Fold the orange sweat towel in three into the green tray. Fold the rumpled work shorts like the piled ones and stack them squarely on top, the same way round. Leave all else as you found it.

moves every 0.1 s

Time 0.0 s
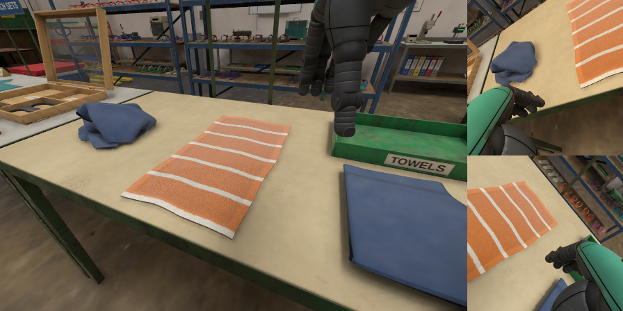C533 R529517304500600500504500600096t515488623i521606624m504606625r487607622l472604602e606498257 L423528289500600501496501400096t515512623i521394624m504394625r487393622l472396602e378536217 E503513

hold
E490502
E466508
E432516
E398524
E375529
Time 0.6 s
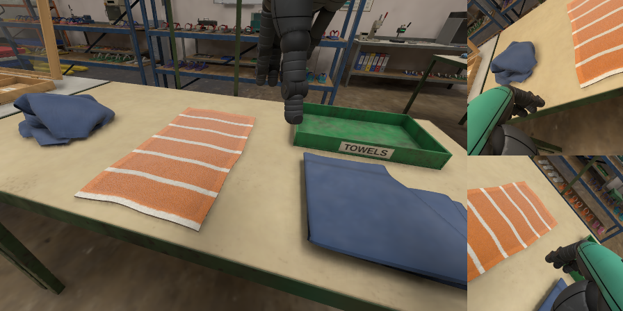C536 R513516307500600500485500599096t515488623i521606624m504606625r487607622l472604602e598496276 L413527272500600501515501401096t515512623i521394624m504394625r487393622l472396602e382534193 E492516

E367530
E378528
E406521
hold
hold
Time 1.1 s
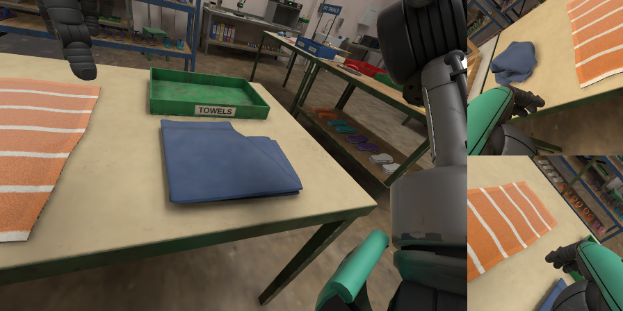C537 R470514300500600500435500576096t515488623i521606624m504606625r487607622l472604602e559494317 L402525218500600501564501424096t515512623i521394624m504394625r487393622l472396602e417532134 E459524

hold
hold
hold
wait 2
B500501499
B501507495
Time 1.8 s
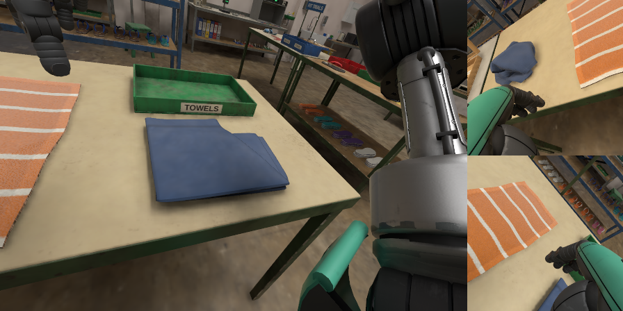C537 R468514299500600500433500574096t515488623i521606624m504606625r487607622l472604602e556494319 L403525214499600501567501426096t515512623i521394624m504394625r487393622l472396602e420532131 E457524

B502517489
B504529481
B505540474
L497501498 B507549468
B508556463
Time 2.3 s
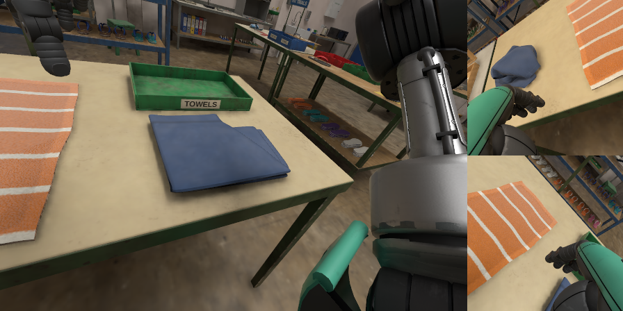C537 R468514299500600500433500574096t515488623i521606624m504606625r487607622l472604602e556495321 L402525214499600501567501426096t515512623i521394624m504394625r487393622l472396602e423532132 E457524

B510562459
B510566457
B511568455
B510568455
B510566456
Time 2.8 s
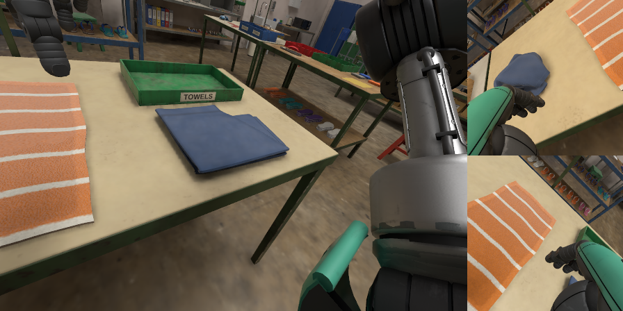C537 R468514299500600500433500574096t515488623i521606624m504606625r487607622l472604602e557495321 L403525214500600501567501426096t515512623i521394624m504394625r487393622l472396602e424532132 E457524

B509562460
B509555463
B507548468
B505539474
B504529481
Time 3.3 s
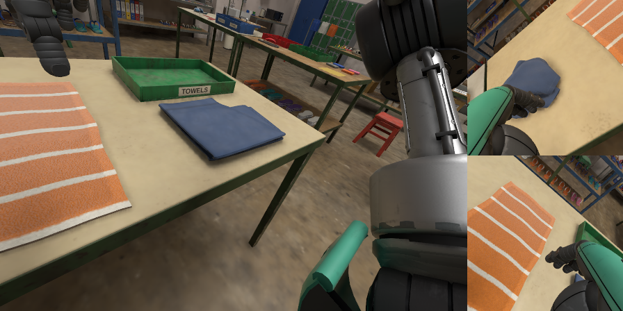C537 R468514299500600500433500574096t515488623i521606624m504606625r487607622l472604602e557494320 L403525214500600501567501426096t515512623i521394624m504394625r487393622l472396602e422532132 E457524

B502517488
hold
R503500502
hold
hold
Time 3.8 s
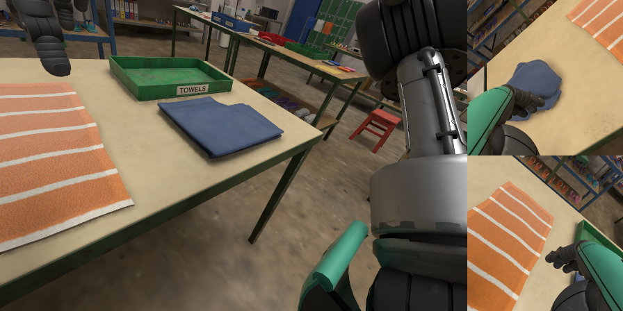C537 R468514299500600500433500574096t515488623i521606624m504606625r487607622l472604602e555494319 L402525214499600501567501426096t515512623i521394624m504394625r487393622l472396602e420532131 E457524

hold
hold
hold
hold
E504501
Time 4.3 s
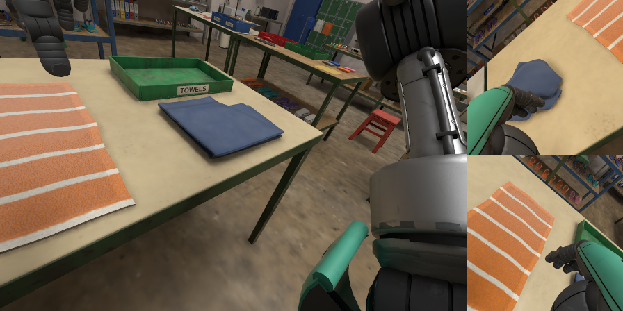C537 R468514299500600500433500574096t515488623i521606624m504606625r487607622l472604602e556495319 L402525214499600501567501426096t515512623i521394624m504394625r487393622l472396602e420532131 E457524

E523501
E554500
E589500
E616500
E628500
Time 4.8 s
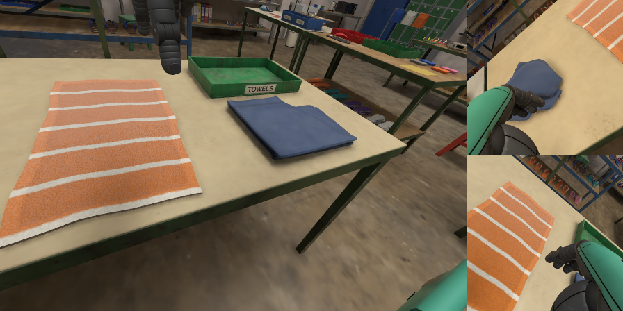C542 R494513308500600500462500592096t515488623i521606624m504606625r487607622l472604602e583494297 L404524250500600501538501408096t515512623i521394624m504394625r487393622l472396602e393531166 E477524

E620500
E594500
hold
hold
hold
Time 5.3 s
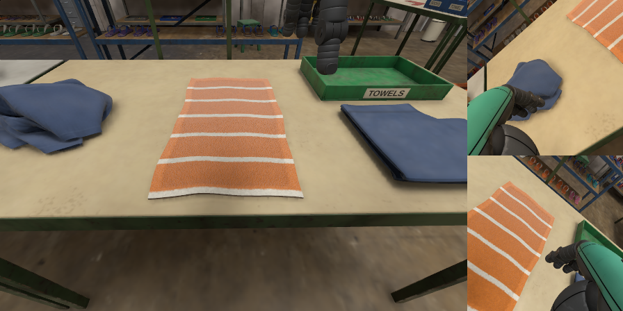C544 R524513307500600500498500600096t515488623i521606624m504606625r487607622l472604602e604494264 L419524286500600501502501400096t515512623i521394624m504394625r487393622l472396602e378532211 E500524

hold
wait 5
L500500500
L499501500500499499500
hold
L499502501500499498500
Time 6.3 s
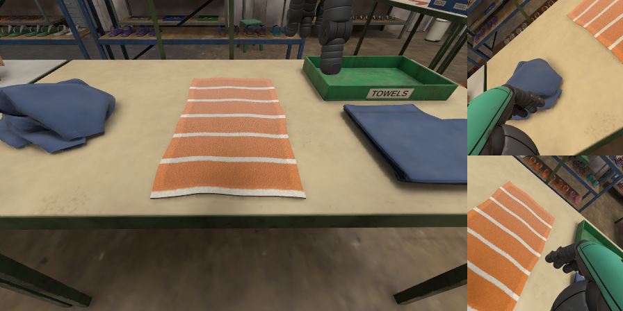C544 R524513307500600500498500600096t515488623i521606624m504606625r487607622l472604602e604494264 L419525286501600501502501400096t515512623i521394624m504394625r487393622l472396602e378532211 E500524

L499502501500499498500e499503501
L498503502500498497500e499505501
L498503502500498497500e499505501
L498504502500498497500e499505500
L499504502500497496500e500506499
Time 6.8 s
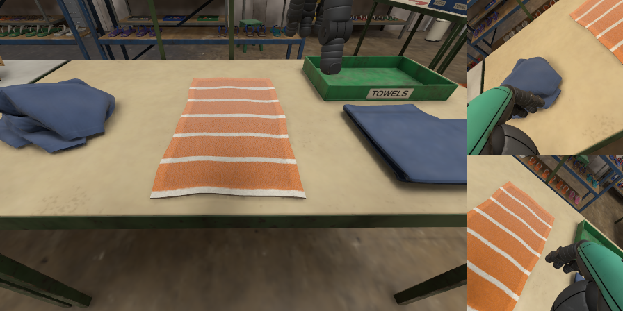C544 R524513307500600500498500600096t515488623i521606624m504606625r487607622l472604602e604494264 L419526287506600501506500400096t515512623i521394624m504394625r487393622l472396602e378534211 E500524

Re500501501 L499504503501497496500e500509501
L499505504501498495500e501510500
L500505504501498495500e501510501
L502507504500498494500e501510502
L503507505500498494500e501512504
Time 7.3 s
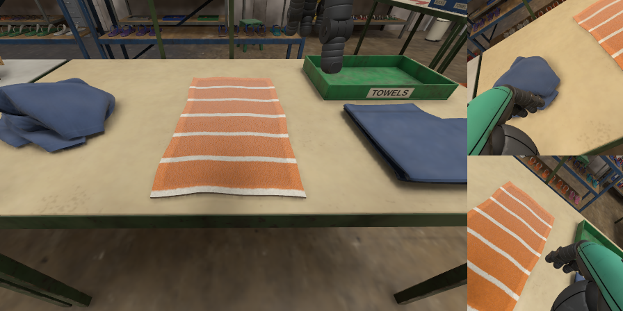C544 R524513307500600500498500600096t515488623i521606624m504606625r487607622l472604602e604494264 L419529289515599502510501400096t515512623i521394624m504394625r487393622l472396602e378539212 E500524

L504506507500499494500e501511506
L505506507500499494500e501511507
L507507507500500493500e502512509
L510507508500500493500e502513511
L512506510500501493500e502512512
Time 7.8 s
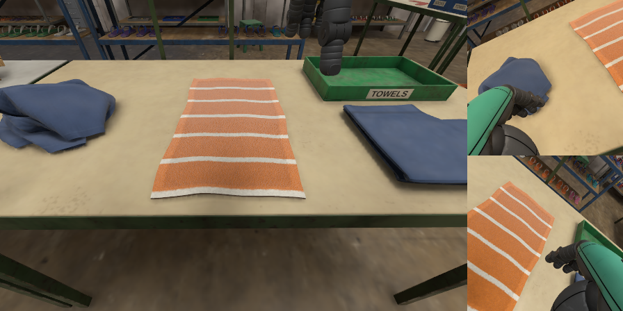C544 R524514307500600500498500600096t515488623i521606624m504606625r487607622l472604602e604494264 L423533293526596502511499401096t515512623i521394624m504394625r487393622l472396602e379545216 E500524

L514506510500501493500e502511512
L517505510500502493500e503510515
L519505510500503494500e503510517
L522503511500504495500e503508519
L524503510500504495500e504507521
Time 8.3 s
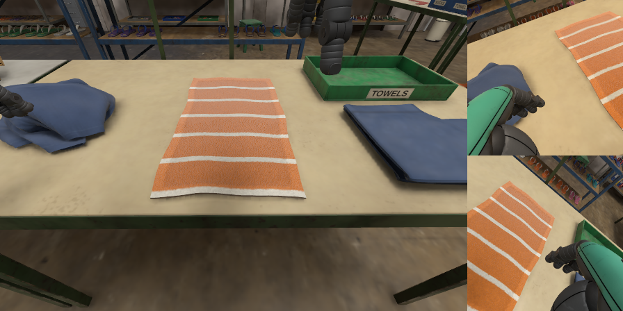C544 R524513307500600500498500600096t515488623i521606624m504606625r487607622l472604602e604494264 L432535299536593500506498400096t515512623i521394624m504394625r487393622l472396602e380549223 E500524

L526501510500504496500e505505523
L528501509500505497500e505504524
L530500509500506497500e506500524
L531500508500506498500e506499524
L531498507500505499500e506495524
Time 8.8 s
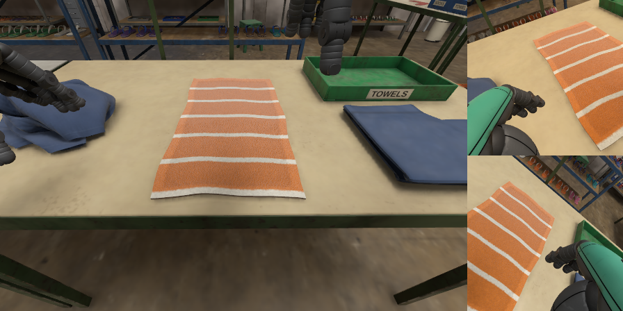C544 R524514307500600500498500600096t515488623i521606624m504606625r487607622l472604602e604494264 L447536304540592496497498400096t515512623i521394624m504394625r487393622l472396602e382550235 E500524

L532499505501505501500e506493524
L531499504501506502500e506490523
L530499503501506503500e506486521
L529499502500505503500e506485520
L528500501501504504500e506483518
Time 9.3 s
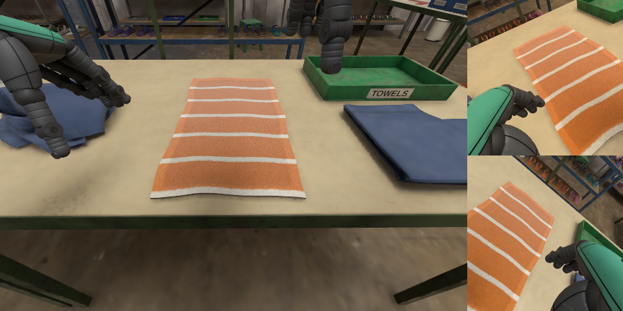C544 R524513307500600500498500600096t515488623i521606624m504606625r487607622l472604602e604494264 L462536305535593493488497401096t515512623i521394624m504394625r487393622l472396602e385544247 E500524

L525501501501503505500e506482516
L523501500501503506500e506480515
L520502500501502506500e505479512
L517503500501502507500e504479510
L515503500502501507500e505477508
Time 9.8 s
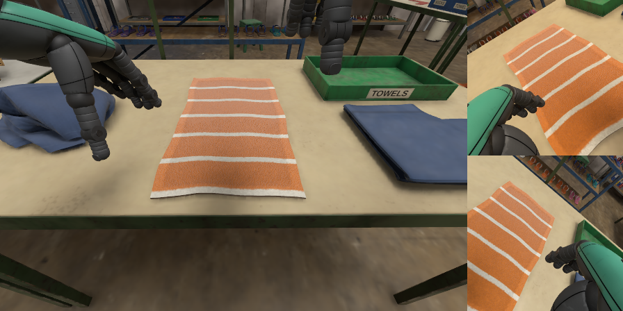C544 R524513307500600500498500600096t515488623i521606624m504606625r487607622l472604602e604494264 L472537306524597493484497401096t515512623i521394624m504394625r487393622l472396602e389534254 E500524

L512503500502501507500e505477506
L509504501502500507500e504479504
L507504501501499507500e504480504
L505504502502499506500e504482502
L503504502502498506500e504482501
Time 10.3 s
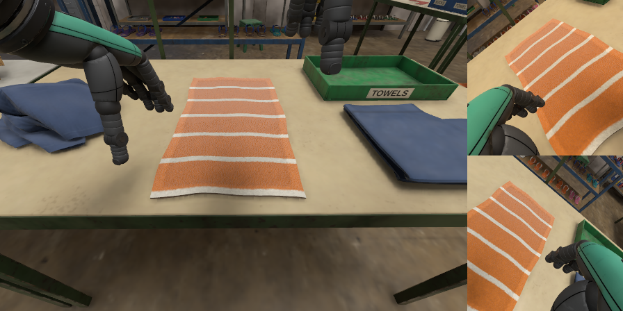C544 R524514307500600500498500600096t515488623i521606624m504606625r487607622l472604602e604494264 L476539307513599496485498401096t515512623i521394624m504394625r487393622l472396602e391524257 E500524

L501503502502498506500e503483500
L500503501501498506500e502483500
L499502502501498505500e504486499
L499501502502498504500e502486497
L498502502502499504500
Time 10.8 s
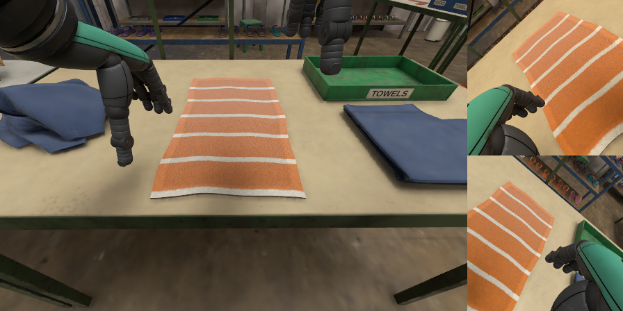C544 R524514307500600500498500600096t515488623i521606624m504606625r487607622l472604602e604494264 L475541308504600499488499401096t515512623i521394624m504394625r487393622l472396602e392516257 E500524

L498501502501499504500e502489498
L498501502501499503500
L498500501501499502500
L499500500500499501500
L499500500e500496498
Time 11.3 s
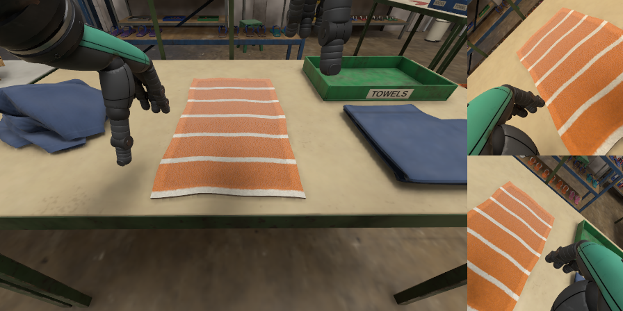C544 R524514307500600500498500600096t515488623i521606624m504606625r487607622l472604602e604494264 L474541309500600500490500401096t515512623i521394624m504394625r487393622l472396602e393513256 E500524

Le499496497
hold
hold
hold
R500502500t500501500i500499500m500499500r500499500 L500501500t500499500i500501500m500501500r500501500
R501506500t500502501i500498501m500497500r500497500l500498501 L501502500t500498501i500502501m500503500r500503500l500502501
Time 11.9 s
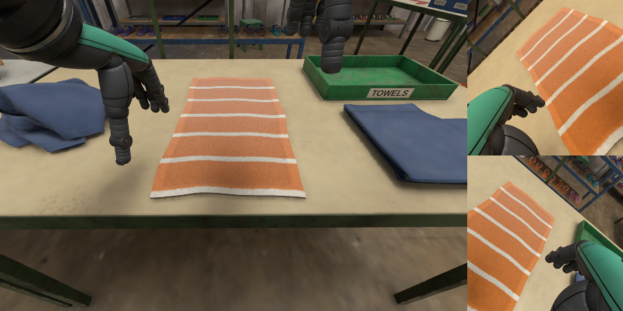C544 R524513307500600500498500600096t515488623i521605624m504606625r487606622l472604602e604494264 L474541309500600500490500401096t515512623i521395624m504394625r487393622l472396602e393512255 E500524

R501510500500499500500t500509502i500495501m500495500 L501504499t500491502i500505501m500505500
R502514500t500504501m500498500r500498500 L501506499t500496501m500502500r500502500
R502518500500498500500t500504501r500497500l500498501 L500508499t500496501r500503500l500502501
R503522501t500507501i500496501m500499500r500494500l500495503e509508498 L501510499t500493501i500504501m500502500r500506500l500505503
R503524501500498500500t500503500i500497500m500495500r500496500l500499501 L501511500t500497500i500503500m500505500r500504500l500501501
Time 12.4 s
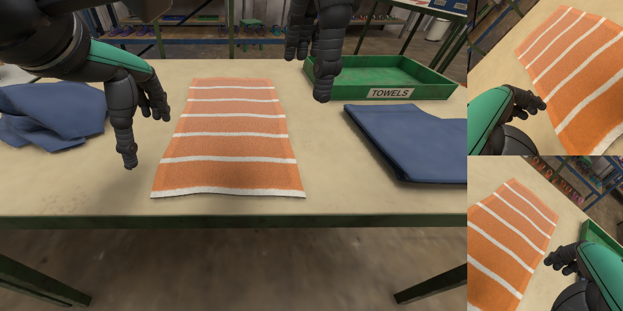C544 R525521307500600500496500600090t515496625i521599626m504603625r488601622l472600604e607498264 L474544309500600500490500401090t515504625i521401626m504398625r488399622l472399604e393513256 E500524

R503525501t500503500i500496500r500495500l500499501 L501511500t500497500i500504500m500505500r500505500l500501501
R503526501500498500500t500501499i500497499m500495500r500495500l500497501 L501512499t500499499i500503499m500505500r500505500l500503501
R503527501t500502500i500496500m500495500r500495500l501494503 L501512499t500498500i500504500m500505500r500505500l501506503
R503526501500498500500t500503500i500496500m500495500r500495500l501494503 L501511500t500497500i500504500m500505500r500505500l501507503
R503526501500498500500t500504500i500495500m500495500r500495500l500493503 L501511499501500500500t500496500i500505500m500505500r500505500l500507503
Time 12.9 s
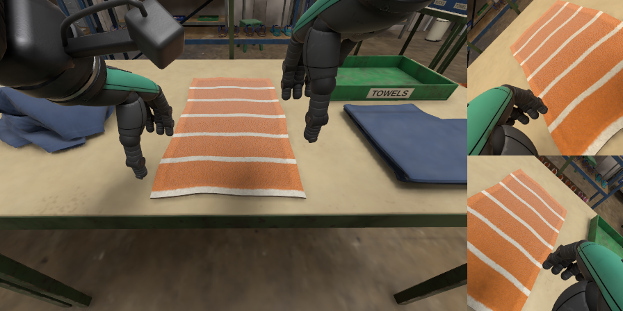C544 R527535308500600500493500600078t515500625i521593626m504594625r488593622l472595607e611504264 L475550309500600500490500401078t515500625i521407626m504406625r488407622l472406607e392515256 E500524

R504526501500498500500i500496500m500495500r500495500l500497501e507510498 L501512499i500504500m500505500r500505500l500502501
R504526501500498500500t500505500i500496500m500495500r500495500l500495501e507509497 L501512499t500495500i500504500m500505500r500505500l500504501
R503526501t500503500i500495500m500495500r500495500l500496500 L501511500i500505500m500505500r500505500l500505501
R503526501500498500500t500505500m500493500r500495500l500498500 L501512499t500495500m500505500r500505500l500505500
R503526501500498500500t500509500i500495500m500495500r500495500l499501499 L501512500t500491500i500505500m500505500r500505500l500505500
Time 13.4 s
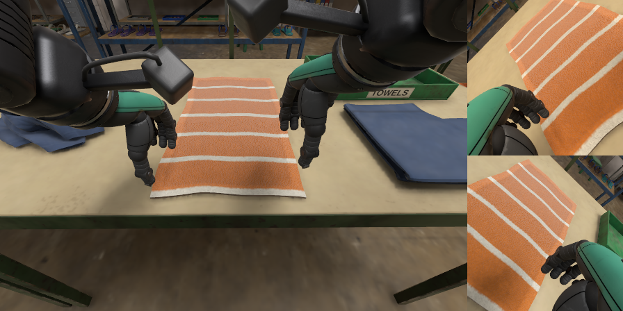C544 R528548308500600500490500600064t515506625i521585625m504586625r488585622l474583611e614509264 L475556308500600500490500401064t515493625i521415625m504414625r488415622l472414609e392517256 E500524

R503526500500498500500t500510500i500495500m500495500r500495500l499500498 L501511499t500490500i500505500m500505500r500505500l500504500
R503525500500498500500t500508500i500495500m500495500r500495500l499496498 L501510500t500492500i500505500m500505500r500505500l500505500
R503523501t500503500i500495500m500495500r500495500 L501510499t500497500i500505500m500505500r500505500l500505500
R503520501500499500500t500503500i500495500m500495500r500495500l500499499 L501509499t500497500i500505500m500505500r500505500l500504500
R502517500500499500500t500503500i500495500m500495500r500495500l500497500 L501507499t500497500i500505500m500505500r500505500l500504500
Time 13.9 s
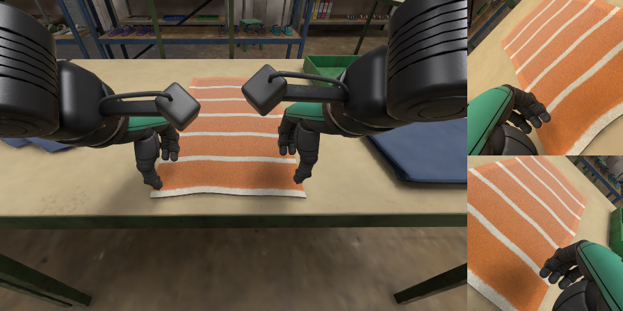C544 R530560309500600500487500599047t515516625i521578625m504578625r488577622l473579609e617515264 L476562308500600500490500401046t515483625i521422625m504422625r488423622l472421609e392519257 E500524

R501512500t500504500i500495500m500495500e502503499 L501505500t500496500i500505500m500505500
R501508500500499500500t500507499m500498500e500500499 L500504500t500492498i500504499m500502499
Rt500502500m500499500 L500502500t500499500i500501500m500502500
hold
Rm500499500
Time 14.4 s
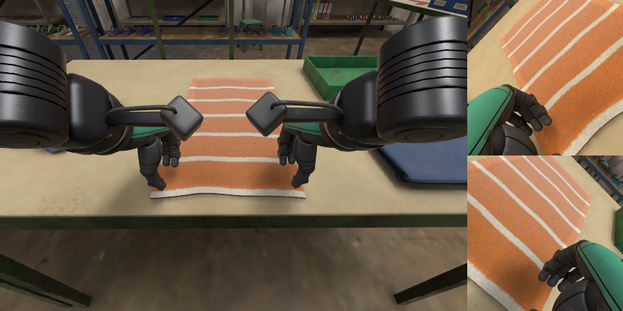C544 R530564309500600500486500599037t515522624i521573625m504574625r488574622l473576609e617516263 L476564308500600500490500401036t515478624i521427625m504426625r488426622l472424609e392520257 E500524

R500500500t500499500
hold
R500501500 L500500500
R500503500 L500503500
R500506500 L500506500
R500509500 L500509500
R501511500 L500510501
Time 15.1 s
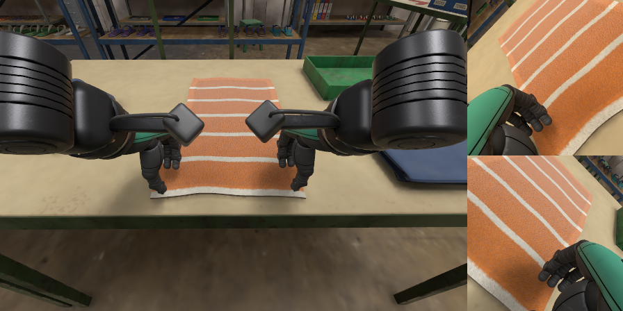C544 R530566310500600500486500599038t515520625i521573625m504573625r488574622l473576609e617517264 L476566309500600500490500401038t515480625i521426625m504427625r488426622l472424609e392521258 E500524

R501511501 L500511501
R500509501 L500510501
R500508501 L500508501
R500506500 L499505500
hold
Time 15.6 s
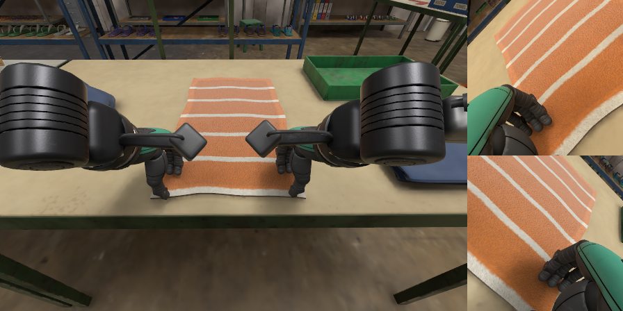C544 R531571310500600500486500599038t515520625i521573625m504573625r488574622l473576609e618519264 L476571309500600500490500401038t515480625i521426625m504427625r488426622l472424609e392523258 E500524

hold
hold
L501500500
hold
R500501500 L500501500
R500502500 L500502500
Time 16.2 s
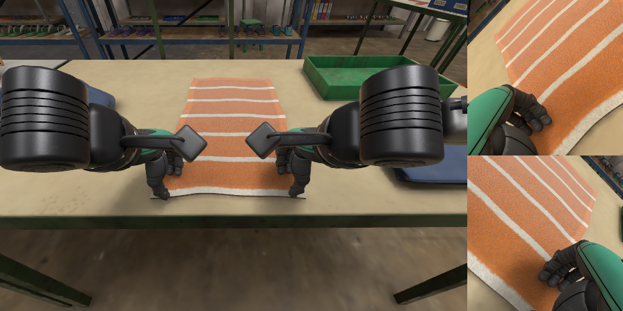C544 R531571310500600500486500599038t515520625i521573625m504573625r488574622l473576609e618519264 L476571309500600500490500400038t515480625i521426625m504427625r488426622l472424609e392523258 E500524

R500503499 L500503500
R500503499 L500503500
R500503500i500501500 L500504500i500501500
R500503500 L500503499499500500500
Lt500500499
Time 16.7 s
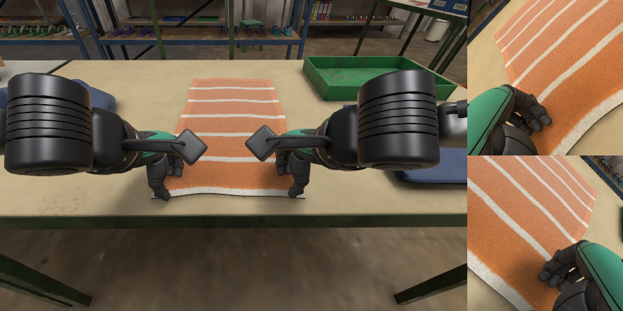C544 R531572310500600501486499599037t515520625i521573625m504573625r488574622l473576609e618520265 L476572309500600501490501400038t515480625i521427625m504427625r488426622l472424609e392524258 E500524

Rm499501500 L500503500
R500503499
Ri501501500 Lt499500500i501500500m499499501
hold
Rm500501501
R500503500
Lt500500501m500498500
Rt500499500
Rt500501499m500500501r500496500l500495500 Lt501499500m500500501r500504500l500504500
Rt501511498i500495500m500497500r500494500l500494500 Lt501488497i500506499m500504499r500507500l500507500
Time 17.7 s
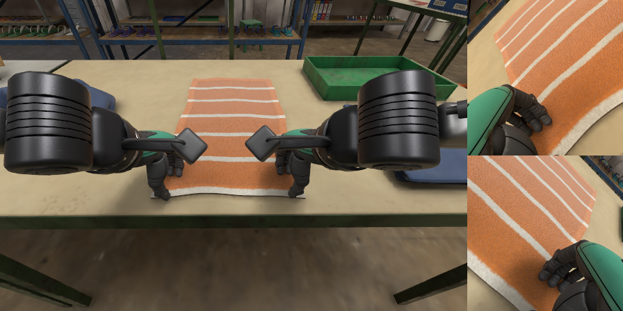C544 R531572310500600501486499599037t515521624i521573625m504573625r488572622l473573609e618520265 L476572309500600501490501400037t515479625i521427625m504427625r488428622l472426609e392524259 E500524

Rt502521495i499490498m500495498 Lt502477494i500512498m500507499
Rt502527492i499486497m500493498 Lt502476493i500513497m500507498
R500503499t502524491i499486496m500492498r500497500l500497500 Lt502478492i499514496m500508498r500503500l500503500
Rt501512496i500491498r500497500l500496500 L499502499t501490497i499508498m500506499r500504500l500504500
R500502499t500502500i500495499m500497500r500495500l500495500 L499502499t500500501i500504500m500503500r500505500l500505500
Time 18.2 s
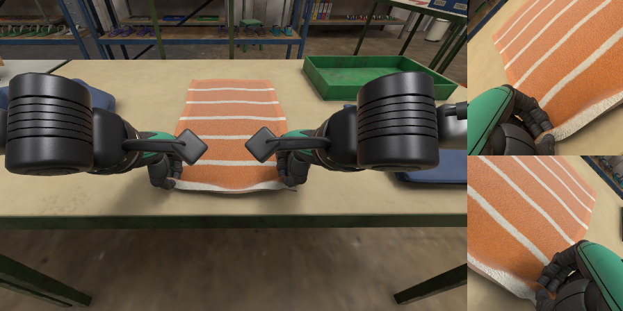C544 R530572310500600501486499599003t517546618i521563623m504564623r488566622l473567609e617520264 L476572309500600500490500401002t517455619i520439623m504437623r488436621l472434609e392524258 E500524

R500503499t499497502i500497500m500499501l500496500 Lt499504503i500502501m500502501r500504500l500504500
Rt499494503i500498500r500496500l500497500 L499503500t499507503i500501501m500501501r500504500l500504500
Rt499493504i500500501l500497500 Lt499507503i500500501m500501501l500503500
R501504499t499493503m500501501r500498500 Lt499506502i500499501r500503500l500503500
Rt499494502i500501501r500498500l500498500 Lt499505502i500498501m500500501
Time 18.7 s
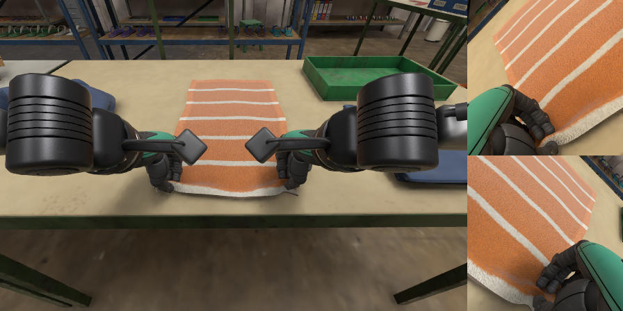C544 R530572310500600501486499599009t516538622i521562624m504563624r488561622l472563609e618520265 L476572310500600501490501401009t516464623i521440624m504438624r488441622l472439609e392524258 E500524

Ri500502501m500501501r500499500
R500504500t499493502r500502500l500502500 Lt500504501i500496501m500498501r500497500l500497500
Rt500492502i500504501m500502501r500505500l500506500 Lt500506501i500495501m500497501r500493500l500493500
R500503500t500492502m500503501r500506500l500506500 Lt500506501i500494501m500496501r500493500l501492500
Rt500492501i500504501 Li501494501m500496501
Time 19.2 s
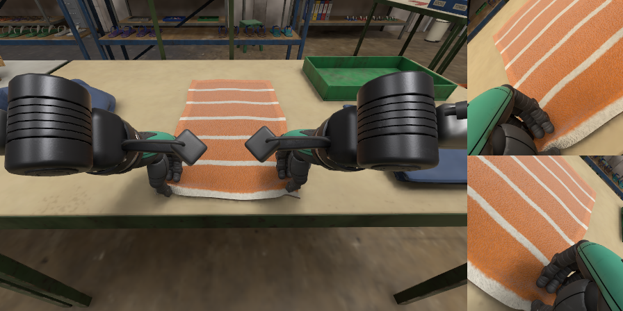C544 R530572310500600501486499599017t515532624i521564625m504564624r488565622l472567609e617520265 L476572309500600501490501401018t515471624i521439624m504437624r488435621l472433609e392524259 E500524

R501504500t500492501i501504501m500503501 Li501493501m500496501l500498500
Rt500500501i500501500m500501501r500496500l500496500 Lt500495499i500497501m500498501r500505500l500506500
Rt501509498i500497499m500499500r500494500l500495500 L500503500t501489497i500501500m500501500
R500503500t501519495i500492498m500496499 Lt501483495i500506499m500503500
Rt502524491i500489497m500494498 Lt502481494i500509498m500504499
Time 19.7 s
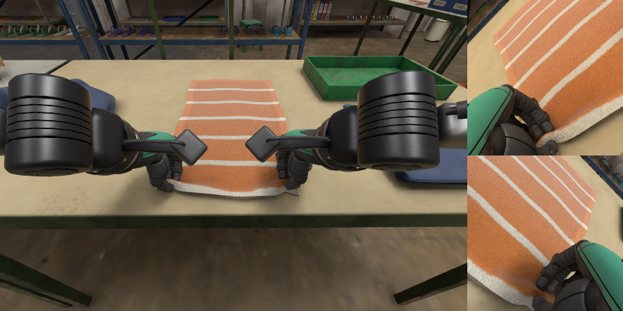C544 R530572310500600500486500599004t516542621i521560624m504563624r488561622l472563609e618520264 L476572309500600501490501401005t516460621i521440624m505438624r488439621l473438609e392524258 E500524

R500503500t503522490i499488496m500494498l500499500 Lt502479491i499511496m500506498
Rt502518491i499488496m500495498r500499500l500498500 Lt502480491i499511496m500506498r500501500l500501500
Rt502517492i499489496m500495499 Lt502482491r500502500
Rt502516493i500489497r500498500l500498500 L499503500t502484493i500510497m500505499l500502500
R501504500t502513494i500490497m500496499 Lt501487494i500509497m500504499r500502500
Rt501511496i500491498l500498500 Lt501490496i500508498m500503500l500502500
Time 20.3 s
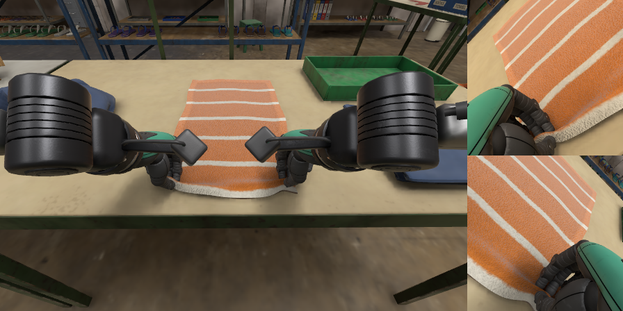C544 R530572310500600501486499599002t516543621i521560624m504560624r488558622l472561609e618520264 L476572309500600500490500401001t516457621i521441624m504440624r488442621l473440609e392524258 E500524

Rt502518492i499487496m500495499r500499500 Lt502482491i500512496m500506498
Rt502520490i499486495m501494498 Lt502480490i500514495r500501500
R500504499t502522490i499485495m501493498r500498500l500499500 Lt502479490i499514495m500507498l500501500
R500503499t502522489
Lt502479490r500501500
R500504500t502523488i499483494m500493497r500499500l500499500 Lt502478489i499515494m500507497r500502500l500501500
hold
Rm500493497l500499500 Ll500501500
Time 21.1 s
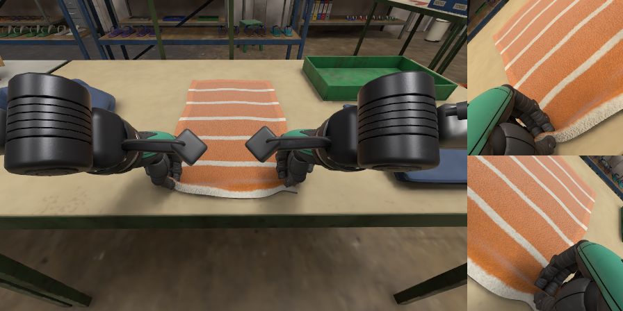C544 R530572310500600501486499599001t517543622i522560625m504559624r488556622l472558609e617520265 L476572309500600501490501401000t516456621i520441624m504441624r488445622l472443609e392524259 E500524

Rr500499500
Rl500499500
R500503500m500493497
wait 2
R500501500 L499501501
R500498500t502524488 L499498501
R500493501 L499493502
R500488503499501500500i498483493m500492497 L499488503t503478489
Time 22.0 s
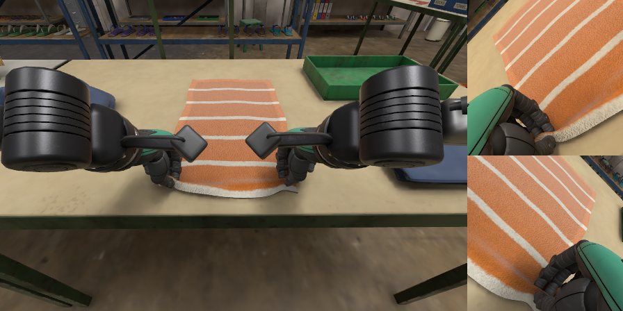C544 R530571310500600500486500599001t517544622i522560625m504559624r488555622l472557609e618519264 L476571309500600500490500401000t516456621i520441624m504442624r488445622l472443609e392523258 E500524

R500483505r500499500 L499483504500499500500
R500481506l501499500 L500480506
R500479509499500500500i498482493 L500478509m501507498l500501500
R500477512 L500477512499500501500i500516495
R500476516498500500500 L500476516498500501500i500517494r500501500
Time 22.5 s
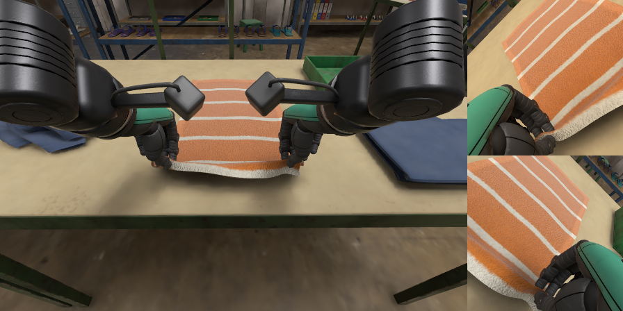C544 R530561314500600499487501599001t516544622i520560625m503558624r488554622l473556609e616516265 L476561313500600499491499400000t516456622i520441625m504442624r488445622l472444609e393520259 E500524

R500476520498500500500t503524488e492489505 L500476520497500500500t503477488e508487507
R500479524497500500500e490489507 L500478523497500500500m500507497r500502500l500501500e510489509
R500481526498500499500 L500481525498500500500e511492510
R500485527497500499500 L500486527497500500500e512495512
R501489528497500500500 L500488528497500500500t503476488
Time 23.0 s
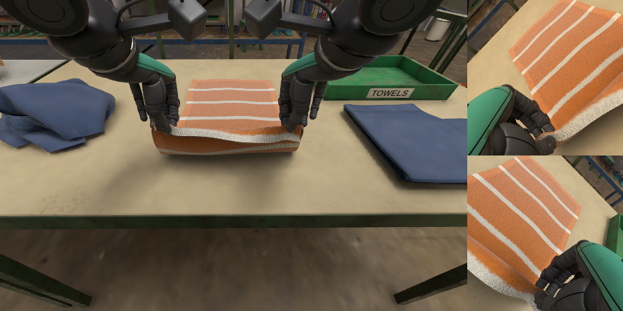C544 R530551325501600494487506599000t515544622i520560625m503558624r488554622l473556609e611512269 L476551324499600494491494401000t516456622i520441625m504443624r488447622l472445609e398515264 E500524

R501492529497500500500 L501491529497500501500i500517494
R501493530497500500500 L501493530497500501500
R500495531497500499500 L501495531497500500500m501508497
R500497531497500499500 L500497531497500500500t503475487i498517493l500501500
R500502530496500499500e482499513 L500501531496500500500
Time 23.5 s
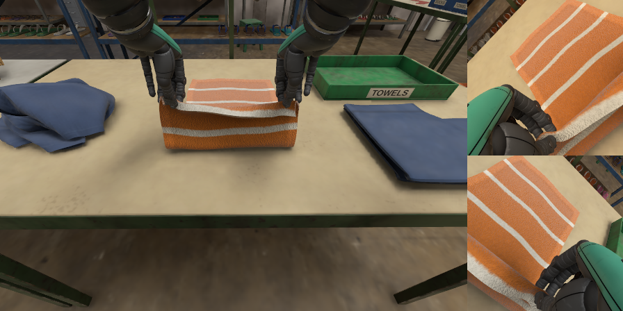C544 R530547340502599488487513598001t515544622i520560625m503558624r488554622l473556609e603511275 L476547339499599488491488401000t516456622i522442625m504443625r488447621l472445609e407514271 E500524

R501505530496500500500e482499512 L501505530496500501500i498517493r500501500
R501509530497500500500 L501509530496500501500
R501513529497500500500 L501512529497500501500
R501515528496500499500 L500514528497500500500e519503512
R501515526496500499500 L500515526497500500500
